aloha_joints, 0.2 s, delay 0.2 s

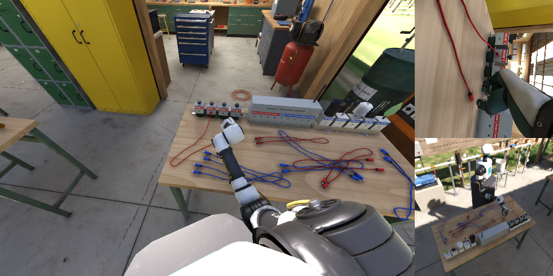R joints 13 9 95 -18 -57 -28, 541 -382 52, 21 -69 -70, 96 29 0, 10, tips 15 29 124, 15 65 125, 6 44 74, -10 40 66, -21 39 60. Torso joints 395. Base. Head -22 48. Camera 70 -33 635, 61 -25 -75, -37 -93 0
[0.226, 0.150, 1.654, -0.322, -0.995, -0.492, 0.10, 0.015, 0.029, 0.124, 0.015, 0.065, 0.125, 0.006, 0.044, 0.074, -0.010, 0.040, 0.066, -0.021, 0.039, 0.060, 0.395, 0.000, 0.000, 0.000, -0.383, 0.838]

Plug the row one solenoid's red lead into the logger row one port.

[0.272, 0.141, 1.498, -0.462, -0.948, -0.316, 0.10, 0.015, 0.029, 0.124, 0.015, 0.065, 0.125, 0.006, 0.044, 0.074, -0.010, 0.040, 0.066, -0.022, 0.039, 0.060, 0.395, 0.000, 0.000, 0.000, -0.383, 0.838]
